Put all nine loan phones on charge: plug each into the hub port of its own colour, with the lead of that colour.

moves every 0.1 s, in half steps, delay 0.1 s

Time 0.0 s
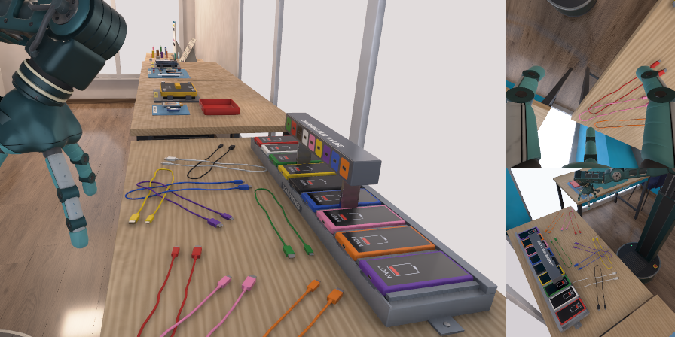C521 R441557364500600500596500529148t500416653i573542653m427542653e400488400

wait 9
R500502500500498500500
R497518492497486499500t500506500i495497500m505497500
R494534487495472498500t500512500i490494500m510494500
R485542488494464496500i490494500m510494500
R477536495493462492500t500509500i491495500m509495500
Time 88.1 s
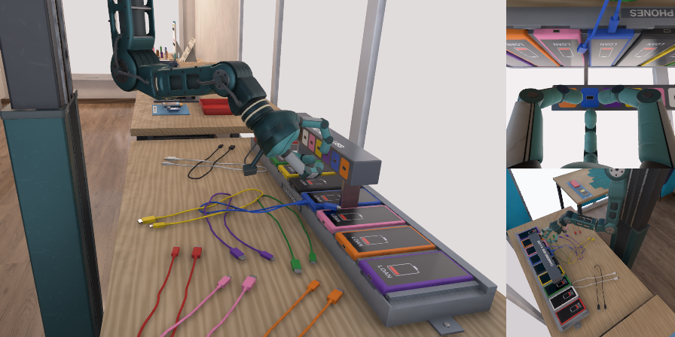C521 R541562435581556520507459591026t500478637i518511637m482511636e440525475

R496508499499500504500
hold
hold
Rt500503500i497498500m502499500
Rt500505500i495497500m504498500
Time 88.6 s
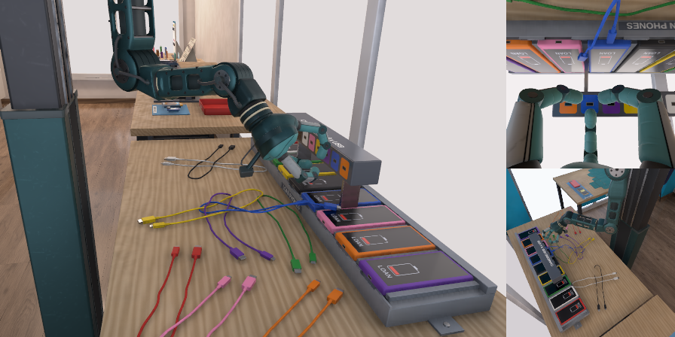C521 R541563434579557519507459591026t500479637i518510637m482510636e440525475

Rt500505500
Rt500505500i495497500m504498500
Rt500504500i495497500m504498500
Rt500504500i495497500m504498500
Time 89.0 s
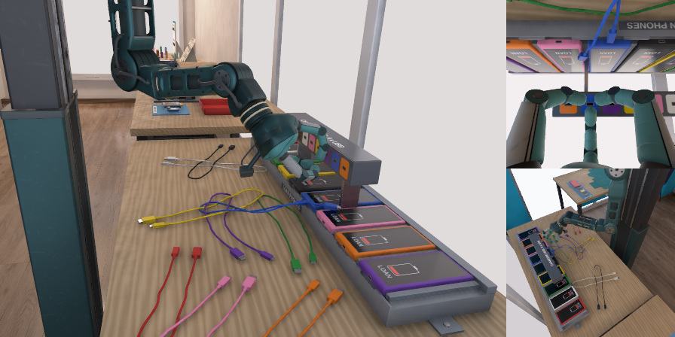C521 R541563434580557519507459591013t500485637i512507637m486508636e440525475

Rt500504500i495497500m504498500
Rt500505500i495497500m504498500
Rt500505500i495497500m504498500
Rt500505500m504497500
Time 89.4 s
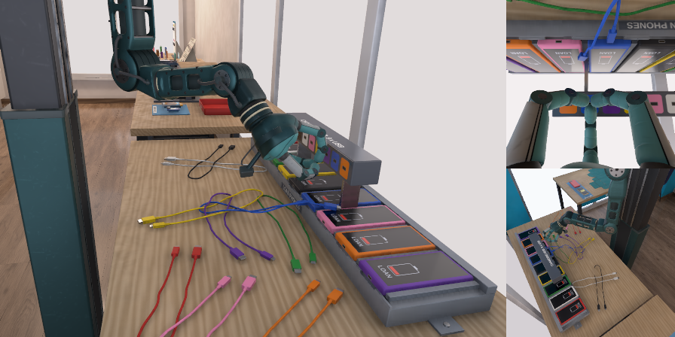C521 R541563434580557519507459591002t500490637i507504637m491505637e440525475

Rt500505500i497498499m504497500
Rm505497500
Rt500503497i495497496m503498497
Rt500504497i494497496m504498497
hold
R502498499m504498497
R503496501
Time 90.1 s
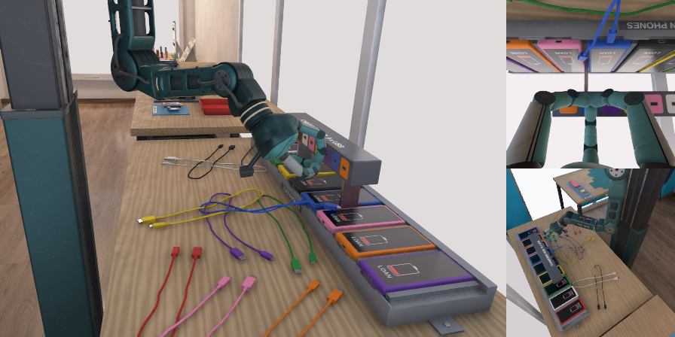C521 R541563434579557519507459591000t500492638i506504638m493504637e440525475

R504494501
R507494502
R511496500
R510498503
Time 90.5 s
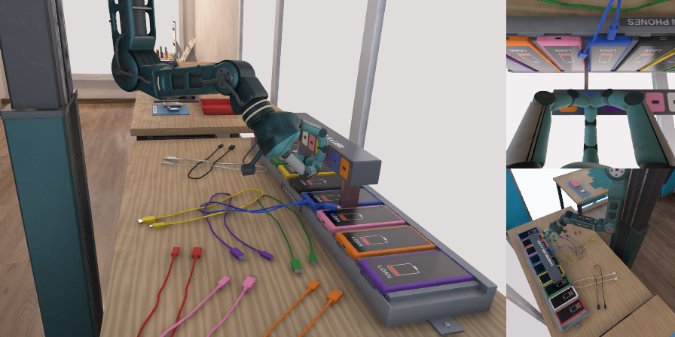C521 R542562435580557519507459591000t500492638i506504638m493504637e441525474

R505500502
hold
hold
R484514497498506507500
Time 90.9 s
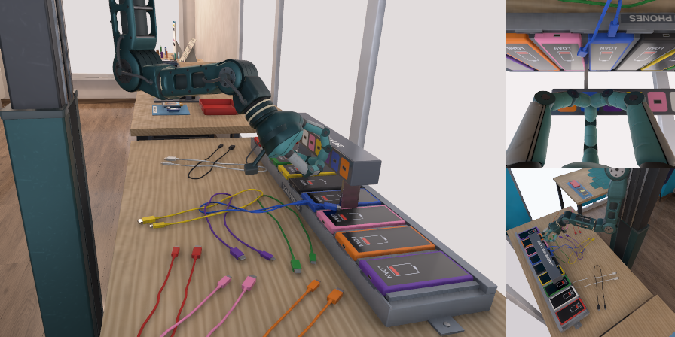C521 R543562435580557519507459591000t500492638i506504638m493504637e442525474

R470532493496514514500t500501498i499499497m500500498
R473548497497524522500t500493498i506503498m494503499
R484558501497532529500t500488499i510506498m490506499
R494560502497536533500i510506499m491505500
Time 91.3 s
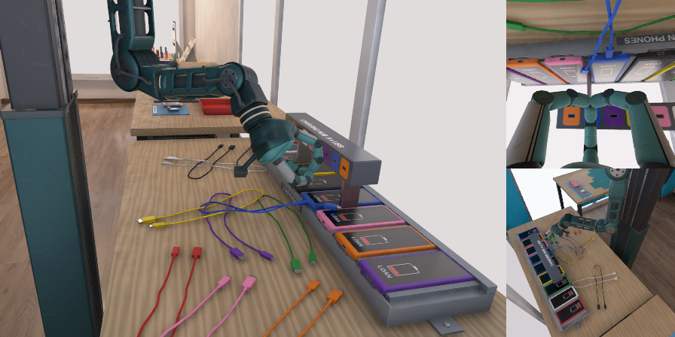C521 R538572434572569506527463589009t500486636i510506636m489506636e441525474

R503560501499536532500
R511550500500526523500t500498500
R515540501501514515500
R516528499501504510500
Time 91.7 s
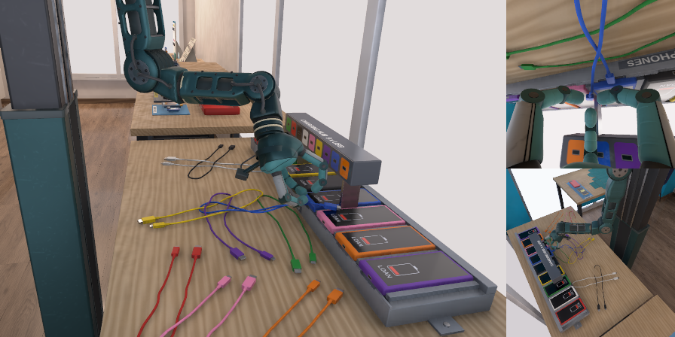C521 R539583434559580493549470582023t500480637i517510636m483510636e450524471

R515520499
R508512499
hold
hold
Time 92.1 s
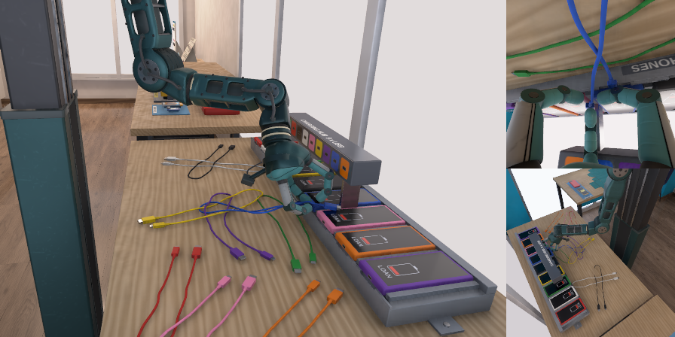C521 R541586434557582494550471582023t500480637i517510636m483510636e454524470

R501500502t500504500i498499501m502499500
R501498502t500506500i496498501m504498500
hold
Rt500505500i495497500m504498500
Rt500504500i495497500m504498500
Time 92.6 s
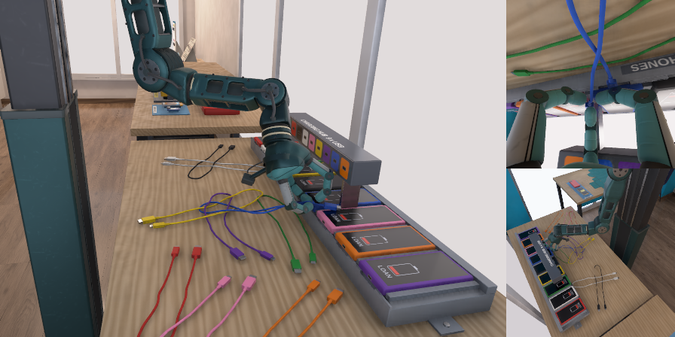C521 R541585434557582494550471582015t500485637i514508637m486508636e454524470

Rt500504500i495497500m504498500
Rt500505500i495497500m504498500
Rt500505500i495497500m504497500
Rt500505499i495497499m504497500
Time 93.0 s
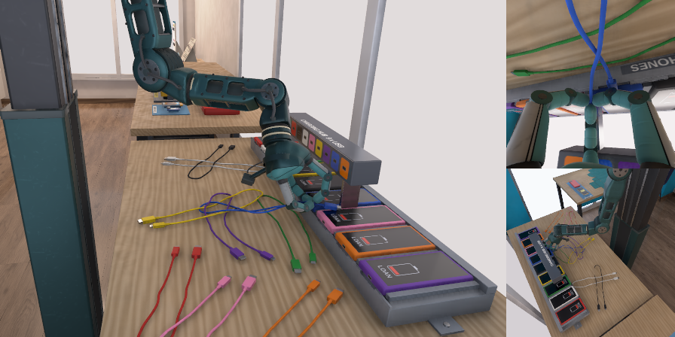C521 R541585434557582494550471582005t500490637i509505637m490506637e454524470

Rt500506499i494497499m504497500
Rt500502498i498499498m505497500
hold
Rm506497499
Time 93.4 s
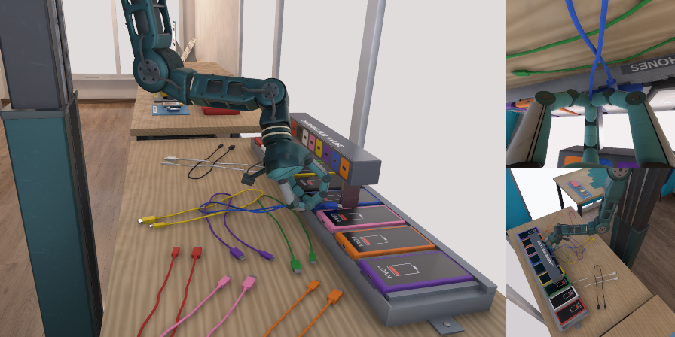C521 R541585434557582494550471582000t500491639i509505639m494503638e454524470

Rt500504497i495497496m503498497
Rt500508494i491495493m507496493
Rt500512492i486492489m511494489
Rt500512491i485491488m513493488
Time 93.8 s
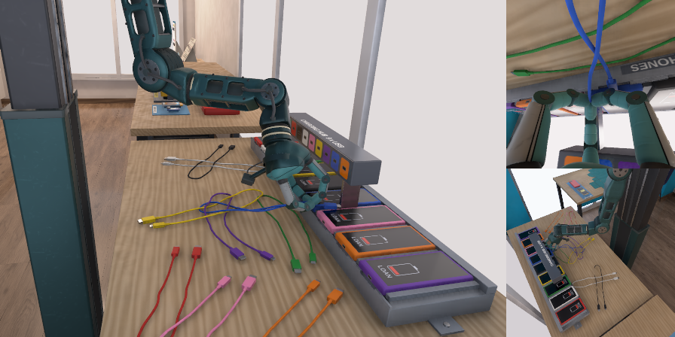C521 R541585434557582494550471582000t500491637i508505637m495503637e454524470

hold
hold
hold
hold
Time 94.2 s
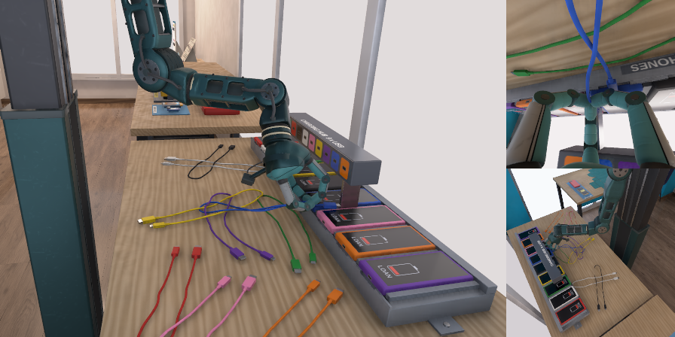C521 R541585434557582494550471582000t500492637i507504637m496503637e454524470

R489484504501498502500
R476472510501492502500
R464480530499474504500
R456496549499452509500
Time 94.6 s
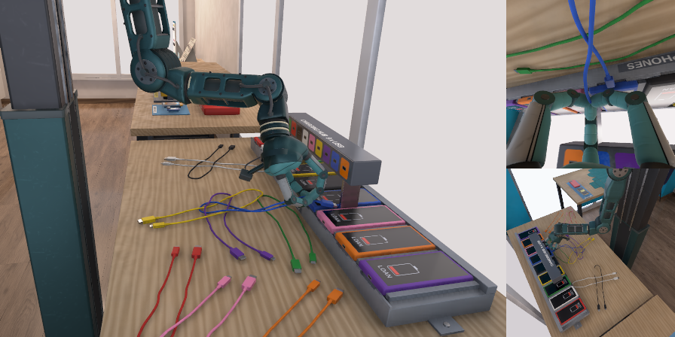C521 R538582435557582496547471584000t500492637i507504637m496502637e449524472

R454506563500438511500
R455510566499434509500
R454512569497432510500
R454512569495432510500
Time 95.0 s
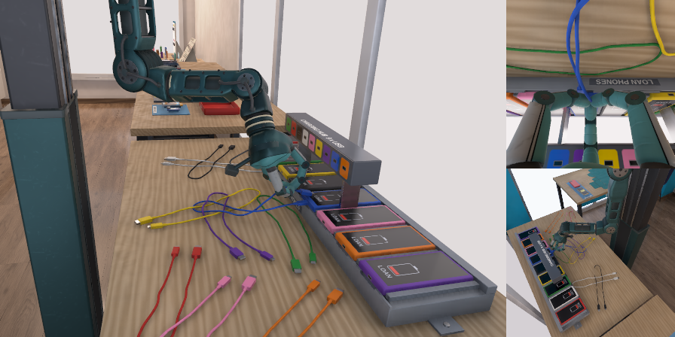C521 R528583449547586518509475596000t500492637i507504637m496502637e438525475

R454512569494432508500
R455512571494432508500
R455512571494432506500
R457510570492432507500
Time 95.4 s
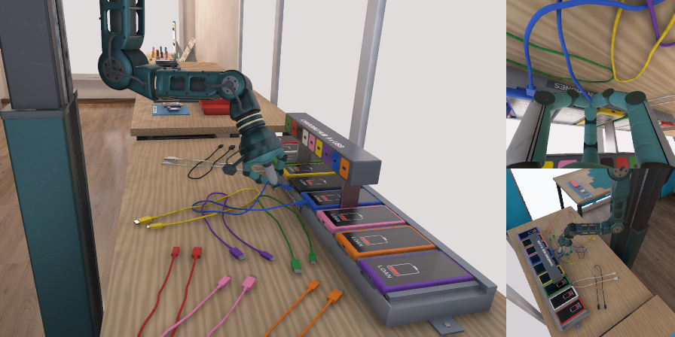C521 R518586464528590533464478590000t500492637i507504637m496502637e430524477

R455512571491432505500
R457512570491432503500
R458516563492438503500
R466522554494448502500
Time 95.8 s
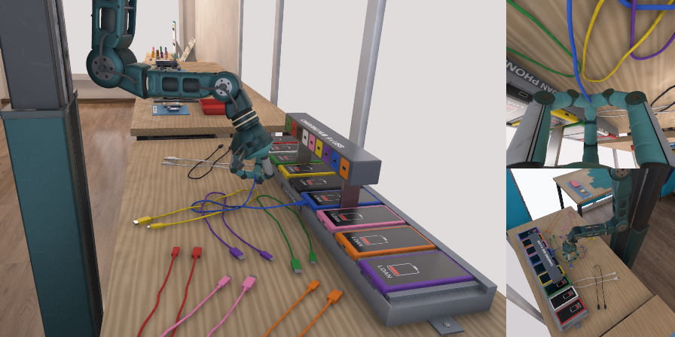C521 R508588479508593536426482564000t500492637i507504637m496502637e425523475

R478530533496468501500
R492536513
R499534503500498500500
R501528502
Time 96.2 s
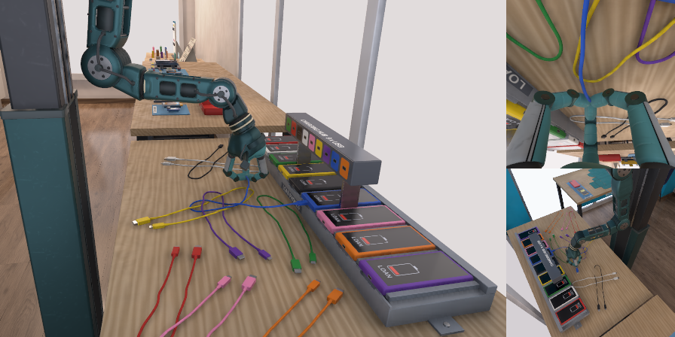C521 R504595485500594534415483549000t500492637i507504637m496502637e425523474

R500516500
hold
hold
R500500500
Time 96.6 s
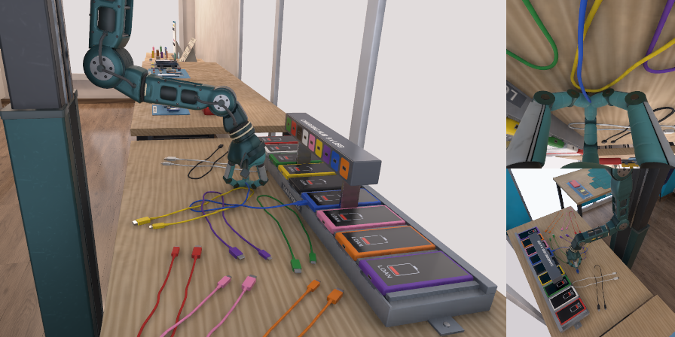C521 R504598485500594534414483549000t500492637i507504637m496502637e425523474

hold
Rm512493489
Rt500506494i492495492m506497492
R500498500t500495498i503502497m494503497
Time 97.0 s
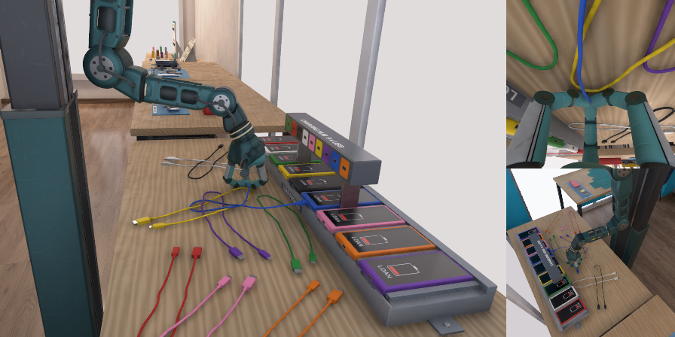C521 R504598485500594534415483549000t500492637i507504637m496503637e425523474

R500500500t500487501i511506499m486508500
R501498502t500485502i513507501m485509502
R500484506504500499500t500488501i511506502
R500468513508502499500t500496499i505503501m495503501
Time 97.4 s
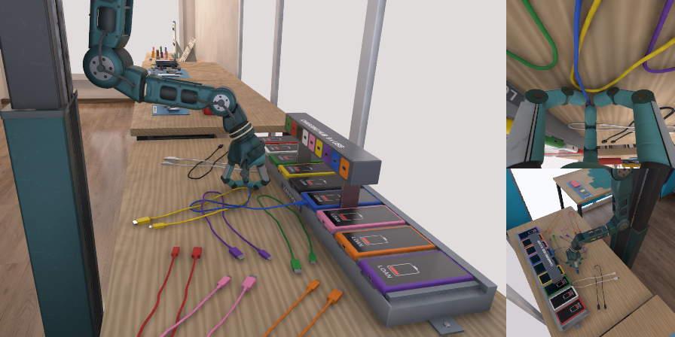C521 R504597485500594534415483549023t500479638i517510636m483510636e425523474

R498462526513504500500t500500499
R501462538519506500500
R501468538519504500500t500501500i499500500
R500476530515504499500
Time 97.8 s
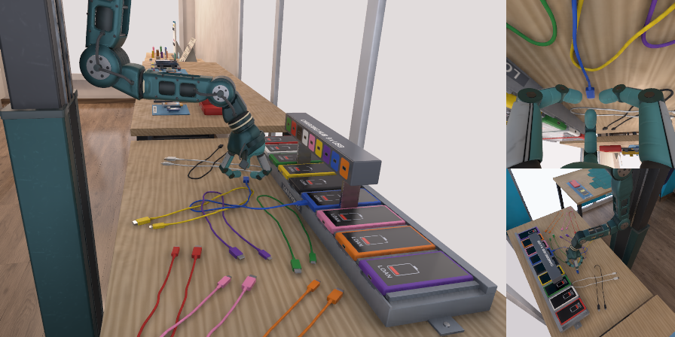C521 R504589491502590544416478550029t500477637i520511637m481511637e423523474

R500486517508502499500
hold
hold
hold
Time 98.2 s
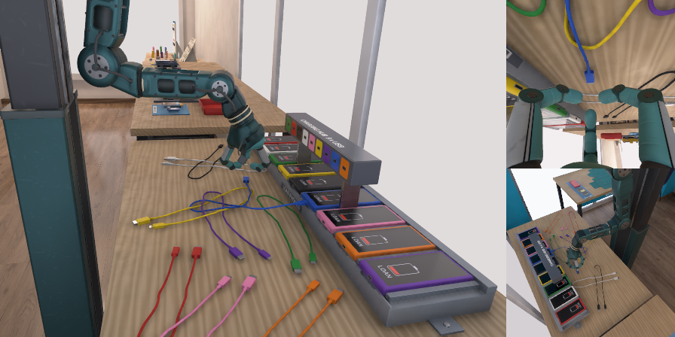C521 R504587495503588548416476549028t500478637i519511637m481511637e422523473

hold
R500514500500494500500
R501528502500488500500
R503538501500486500500
R503538501500488500500
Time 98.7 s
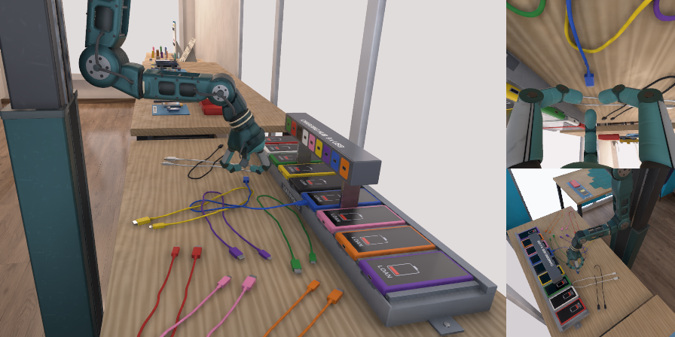C521 R504591495500588548414476545028t500478637i519511637m481511637e425523474

R501530502
R500522500
hold
R500504500500500500500
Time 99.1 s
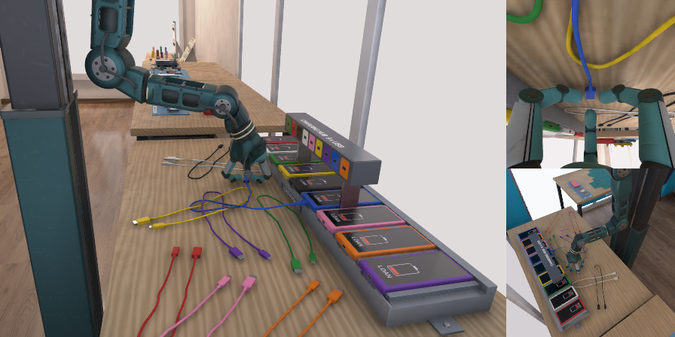C521 R504597495498587548412476541028t500478637i519511637m481511637e426523474

hold
R500500500
Rt500503500i497499500m503498500
Rt500505500i496497500m505497500
R500502500
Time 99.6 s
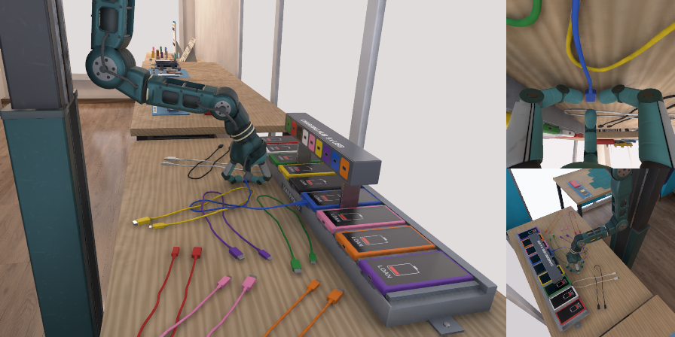C521 R505597495498587548412476541023t500480637i517510637m483510637e426523474

Rt500504500i495497500m505497500
Rt500504500i495497500m505497500
Rt500499500i499500500m505497500
Rm505497500
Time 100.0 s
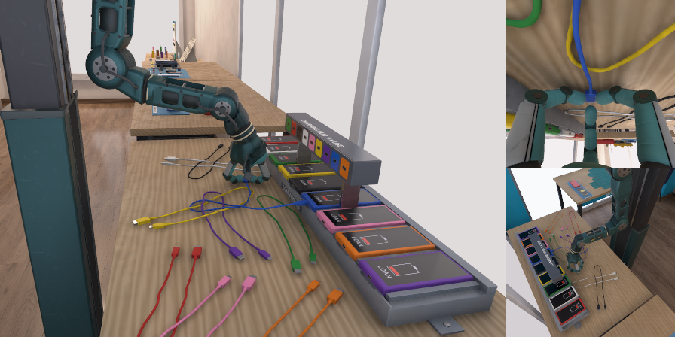C521 R505597495498587548412476541016t500483637i515509638m488507637e427523474

Rm505497499
Rm505497500
R500504500496500499500m505497500
R498504501489500500500t500503499i496498498m502499498
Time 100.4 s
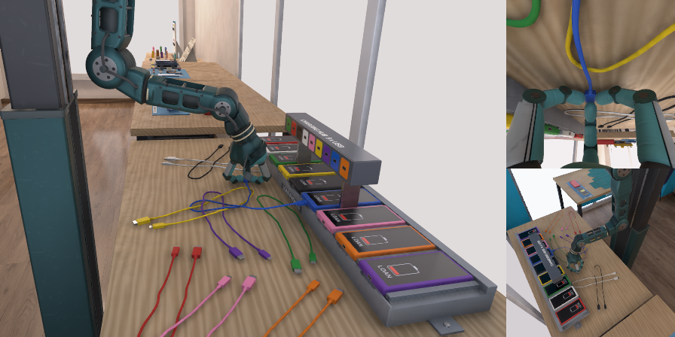C521 R505597495499588548412476541012t500482637i515509637m494504637e427523474

R499506503483500500500t500507496i490495493m507496493
R499510503478500499500t500511493i485492489m511493489
R499512503477500500500t500513492i484491488
R499512503477500500500m507496494
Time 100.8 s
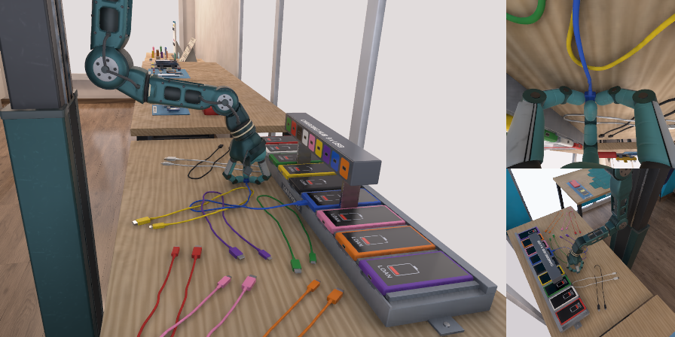C521 R504598495499594535412483544009t500482636i514508636m503498628e427523471

R499512503481500500500t500512492m502499498
R500512500490500501500m500500501
R500512500496500501500
hold
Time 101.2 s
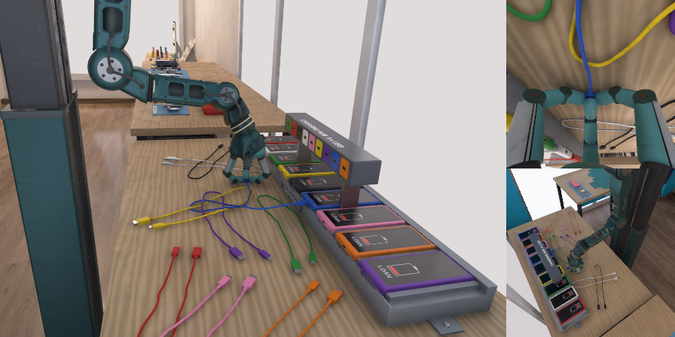C521 R505599495500597526412488546010t500482636i515508636m505497627e428524470

hold
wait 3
R500506500
R500500500
R500490500
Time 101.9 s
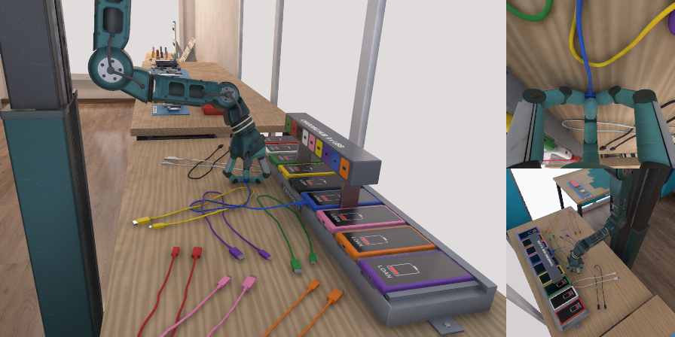C521 R505598495500597526412488546010t500482637i514508636m505497627e428524470

R500482500
R498476501t500509494i489493492m497502503
R498474501t500506496i493496495m493504505
R500480500
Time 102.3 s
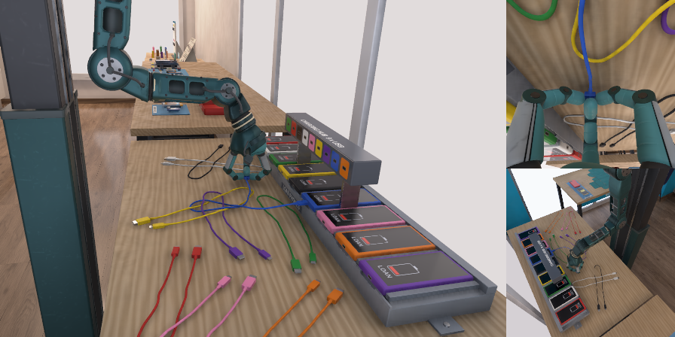C521 R504595495499597526412487546009t500482637i514508637m504498628e427523470

R500488500m496502503
Rt500507496i492495495m500500501
Rt500508495i490494494m502499499
Rt500509494i489494492m504498497
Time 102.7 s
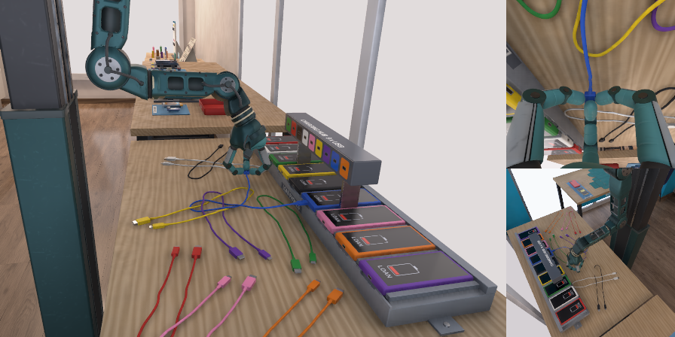C521 R504592495499597526412487546007t500482637i514508637m500500631e427523470

Rt500507495i490495493m500500499
Rt500506496i492496495m498501502
hold
hold
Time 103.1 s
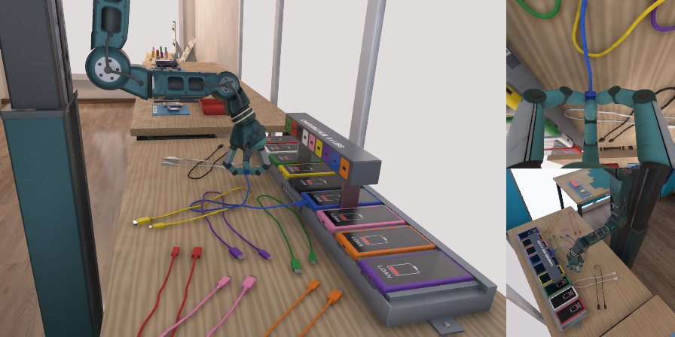C521 R504592495499597526412487546007t500482637i514508637m500500631e427523470

R500512500503500501500
R500524500504500501500t500507495i491495493m500500499
R499526498t500508494i489494492m502499498
R500522500t500509494i488493491
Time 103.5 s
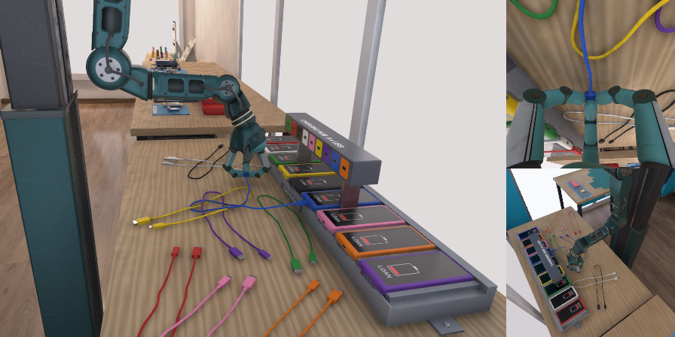C521 R504596495499596528412486545007t500482637i514508637m500500631e427523470

R500514500t500506496i492496494m499501501
R500508500
hold
hold
